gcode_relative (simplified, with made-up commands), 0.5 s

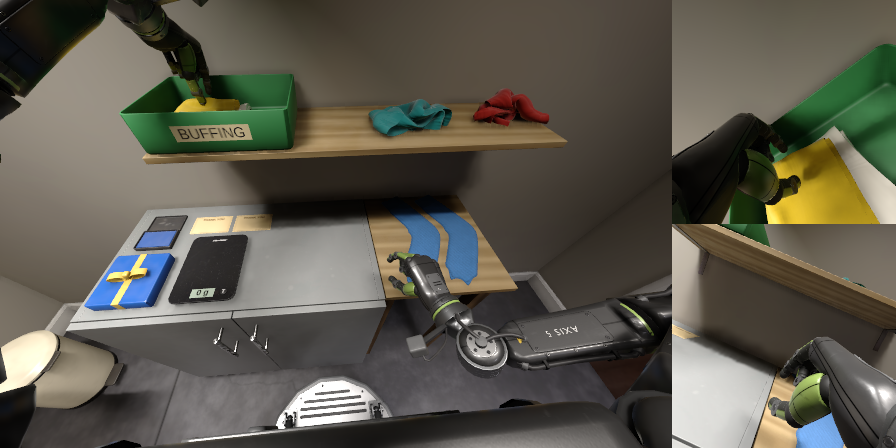R 365 -162 910, 60 33 -73, 77 0 64, 17, tips 15 24 124, 15 69 125, 6 43 74, -10 40 66, -22 39 59. L 673 241 1203, 7 0 -100, -100 -1 -7, 21, tips 15 -22 124, 15 -72 126, 6 -44 72, -10 -41 65, -22 -40 59. Base. Camera 101 -7 1380, 66 -5 -75, -8 -100 0

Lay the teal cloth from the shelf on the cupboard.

T1 G91 G1 X0.0 Y0.0 Z0.0 A0.0 B0.0 C0.0 S16.6
T2 G91 G1 X-1.1 Y-0.3 Z20.5 A0.2 B-3.0 C0.1 S21.2
T2 M100 (middle) 0.8 0.1 1.2
T2 M100 (little) 0.6 1.0 1.4
